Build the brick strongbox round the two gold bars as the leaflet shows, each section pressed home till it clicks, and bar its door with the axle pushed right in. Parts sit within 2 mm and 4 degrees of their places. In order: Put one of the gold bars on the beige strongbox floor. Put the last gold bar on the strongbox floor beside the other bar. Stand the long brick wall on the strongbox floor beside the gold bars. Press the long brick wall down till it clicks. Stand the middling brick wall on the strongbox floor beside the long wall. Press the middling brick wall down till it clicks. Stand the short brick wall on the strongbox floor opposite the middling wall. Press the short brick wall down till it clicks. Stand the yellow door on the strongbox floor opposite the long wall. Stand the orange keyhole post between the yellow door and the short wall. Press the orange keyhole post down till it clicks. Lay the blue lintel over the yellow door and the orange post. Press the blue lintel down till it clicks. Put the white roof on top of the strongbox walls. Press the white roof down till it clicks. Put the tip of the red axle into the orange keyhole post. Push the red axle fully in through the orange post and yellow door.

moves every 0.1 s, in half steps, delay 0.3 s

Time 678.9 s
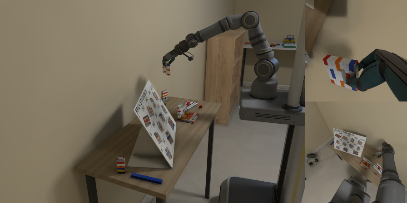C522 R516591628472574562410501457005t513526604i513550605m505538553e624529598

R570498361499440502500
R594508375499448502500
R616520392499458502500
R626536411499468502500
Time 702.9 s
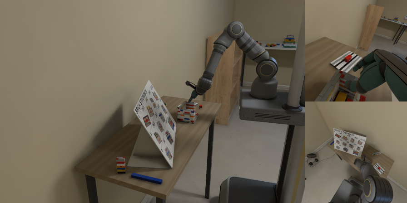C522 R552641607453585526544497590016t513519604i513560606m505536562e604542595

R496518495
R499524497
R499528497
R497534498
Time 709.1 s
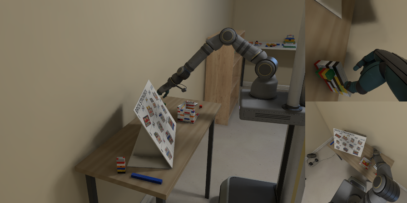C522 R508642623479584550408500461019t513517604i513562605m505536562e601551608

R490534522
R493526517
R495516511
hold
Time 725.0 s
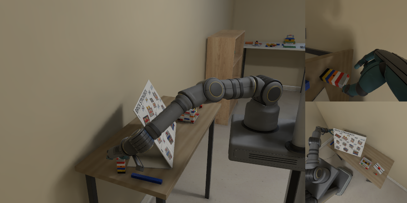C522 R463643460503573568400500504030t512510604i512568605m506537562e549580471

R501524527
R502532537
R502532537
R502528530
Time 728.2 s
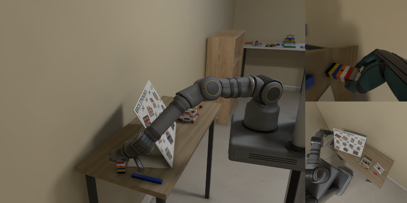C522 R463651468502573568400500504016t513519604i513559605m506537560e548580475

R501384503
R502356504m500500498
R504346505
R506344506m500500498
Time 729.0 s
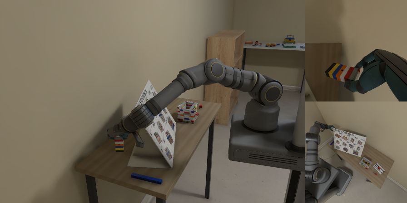C522 R464622468502573568400500503016t513519604i512559605m506537555e552563479

R527338520
R545364537
R570400561
R590446585
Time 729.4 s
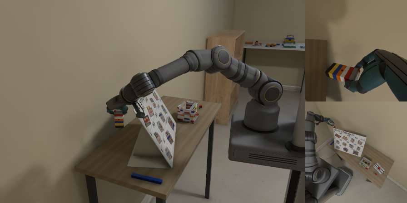C522 R466592470502573568400500503017t512519604i512559605m506538553e558550482

R601488605
R599522618
R593546624
R586560628
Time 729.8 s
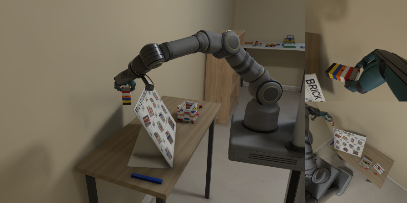C522 R475577478502573568400500503017t512519604i512559605m506538553e567539489

R578570628
R571574628
R565578627
R561582626
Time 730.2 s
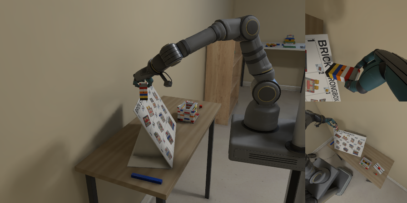C522 R490582497501573568400499503017t512519604i512559605m506538553e586527496

R558584627500500500500
R558584627500498500500
R560578628500494500500
R563570623500490500500
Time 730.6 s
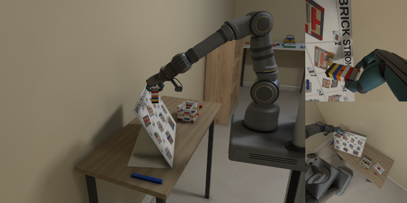C522 R502596520502573568400500503017t512519604i512559605m506538553e597524497

R564560614498486499500
R564550607499482497500
R563536594499480497500
R559526582501478498500
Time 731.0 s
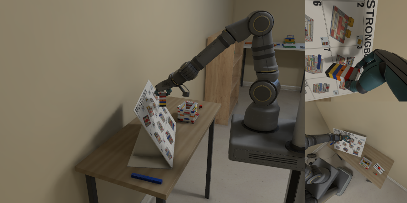C522 R510607538500573569400499501017t512519604i512559605m506538553e598524499

R555518572500478500500
R553514568500478500500
R553508566498476499500
R555502562498472499500
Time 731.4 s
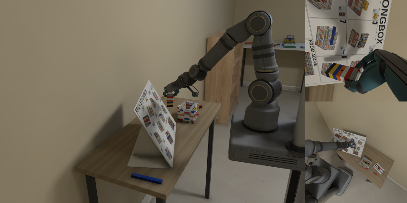C522 R520614555493573568400499490017t512519604i512559605m506538553e599524502

R554498560499470497500
R559494563499466497500
R571484573498456499500
R588476584498446499500
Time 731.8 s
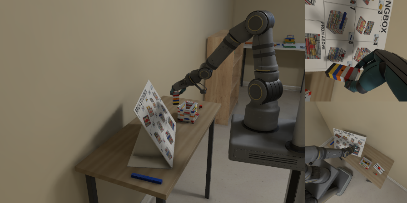C522 R528615566484572567403499478017t512519604i512559605m506538553e602524506

R605464591499434497500
R617456591499428497500
R620470591499422494500
R618498587499422494500
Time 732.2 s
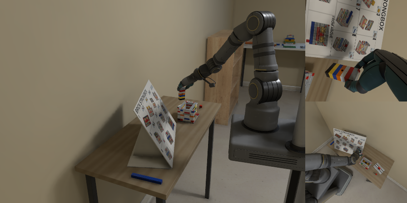C522 R538613578469572562410498457017t512519604i512559605m506538553e604525512

R598550577501432496500e527586630
R572598562499446497500
R545630544500464500500
R523642530500476500500
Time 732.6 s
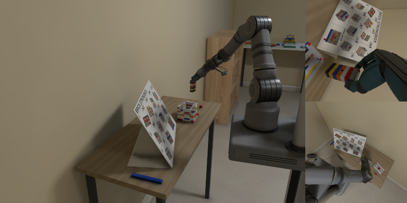C522 R555607592447572544435500424017t512519604i512559605m506538553e608531527

R508638517
R501624510500494500500
R498600503
R496574502500498500500
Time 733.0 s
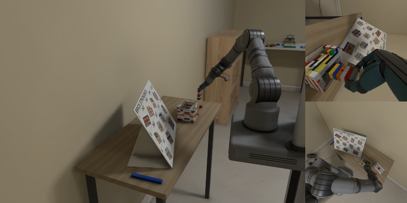C522 R565625600438573529457499410017t512519604i512559605m506538553e611548546

R497546501
hold
hold
hold
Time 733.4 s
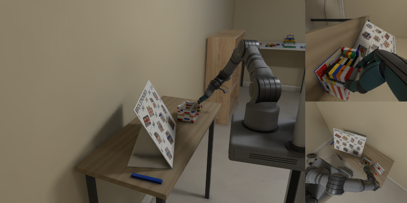C522 R565643602437573527460499409017t512519604i512559605m506538553e610559553

hold
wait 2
R498500499
hold
hold
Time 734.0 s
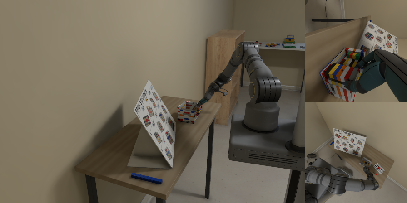C522 R565646602437573527460499408017t512519604i512559605m506538553e610561554

R492502502501502498500
R487506506499502497500
R484510506
R486510503499500497500
R490508501
R492504497
R495502497
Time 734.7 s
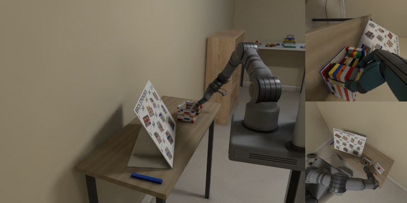C522 R563647602438574527459500409017t512519604i512559605m506538553e609562554

R497502498
R501500503
R503500507
R502500508
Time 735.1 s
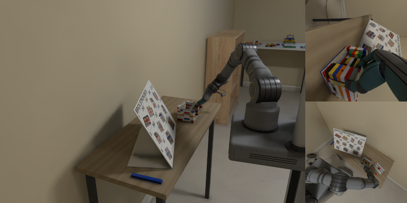C522 R562648602439574527459500409017t512519604i513559605m506538553e608562554

hold
R497500498
R496500492e508494498
hold
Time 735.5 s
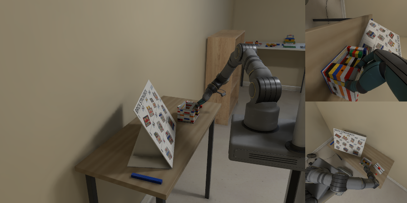C522 R563648603439574527459500409017t512519604i513559605m506538553e608563555

hold
R502500501
R503500507
hold
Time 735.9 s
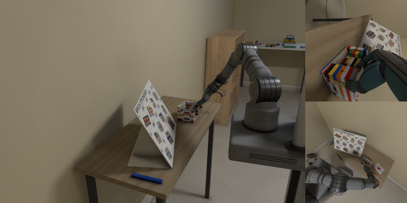C522 R562648602439574527459500409017t511519604i513559605m506538553e609562554

hold
R498500496
R497500493
R496500492
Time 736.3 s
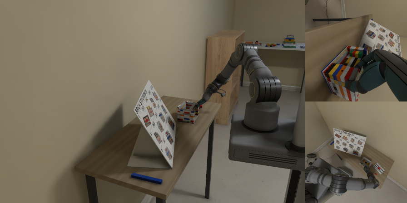C522 R563648603439574527459500409017t512519604i512559605m506538553e609563555

R498500496
R500500500
R503500507t503510498
hold
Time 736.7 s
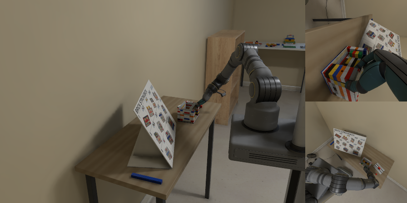C522 R563648602439574527459500409017t511519604i512559605m506538553e609562554

hold
R499500497
R497500493
R496500492
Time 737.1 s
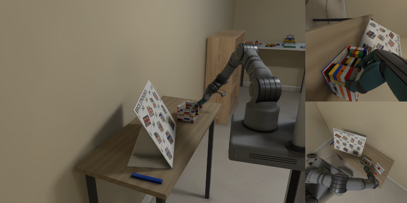C522 R563648603439574527459500409017t512519604i512559605m506538553e609563555

R496502495
R498502499
R499504502
R498506503
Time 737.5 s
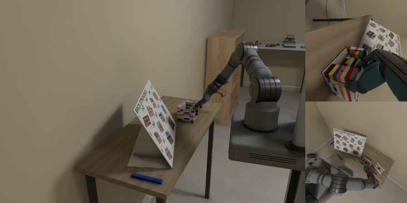C522 R563648602439574527459500409017t512519604i512559605m506538553e609562554

R498506503
R499504502
R499500502
hold
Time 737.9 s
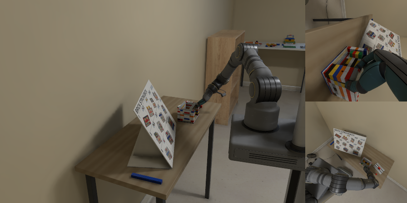C522 R563649602439574527459500409017t511519604i512559605m506538553e609562555

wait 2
Rt501505499i501495499
Rt499500500i499500500
Rt500499500i500501500
Rt500498500i500502500
Rt500498500i500502500
Rt500497500i500503500
R498498499t501494500i500507500m500499503
